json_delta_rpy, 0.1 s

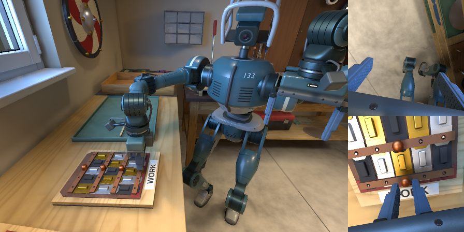R 582 -122 61, 0 0 -100, -80 -59 0, 22. L 415 243 250, 0 0 -100, 0 -100 0, 110. Base. Camera 874 202 455, -74 -50 -46, -57 82 2

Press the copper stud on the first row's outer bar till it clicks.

{"right": {"position": {"x": 0.0, "y": 0.1, "z": 0.0}, "rotation": {"roll": -0.2, "pitch": 0.0, "yaw": 0.0}}}
